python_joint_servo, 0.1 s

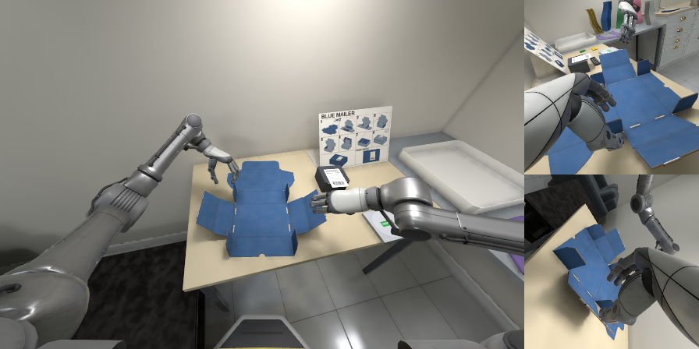R joints 28 84 -54 142 61 -24 -32, 473 -216 161, 48 15 -86, -6 99 14, 51, tips 13 19 134, 25 85 135, 6 86 136, -11 86 131. L joints 51 31 -26 73 96 -101 -40, 629 155 134, -43 -6 -90, -3 100 -5, 53, tips 13 -17 134, 25 -87 136, 6 -85 136, -11 -87 131. Torso joints 764. Base. Head 0 45. Camera 137 -2 665, 70 0 -71, 0 -100 0
right.servo_j([0.488, 1.467, -0.944, 2.477, 1.069, -0.411, -0.560])
right.gripper.move(0.051)
right.move_thumb(0.013, 0.019, 0.134)
right.move_index(0.025, 0.085, 0.135)
right.move_middle(0.006, 0.086, 0.136)
right.move_ring(-0.011, 0.086, 0.131)
left.servo_j([0.886, 0.539, -0.459, 1.265, 1.671, -1.757, -0.703])
left.gripper.move(0.053)
left.move_thumb(0.013, -0.017, 0.134)
left.move_index(0.025, -0.087, 0.136)
left.move_middle(0.006, -0.085, 0.136)
left.move_ring(-0.011, -0.087, 0.131)
torso.move(0.764)
base.move(0.000, 0.000, 0.000)
head.move(0.000, 0.785)

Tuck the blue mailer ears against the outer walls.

right.servo_j([0.369, 1.418, -0.968, 2.513, 0.559, -0.409, -0.283])
right.gripper.move(0.043)
right.move_thumb(0.013, 0.030, 0.132)
right.move_index(0.024, 0.078, 0.134)
right.move_middle(0.006, 0.082, 0.135)
right.move_ring(-0.011, 0.081, 0.131)
left.servo_j([0.966, 0.443, -0.523, 1.056, 1.628, -1.761, -0.755])
left.gripper.move(0.047)
left.move_thumb(0.013, -0.019, 0.134)
left.move_index(0.025, -0.082, 0.135)
left.move_middle(0.006, -0.080, 0.135)
left.move_ring(-0.011, -0.082, 0.131)
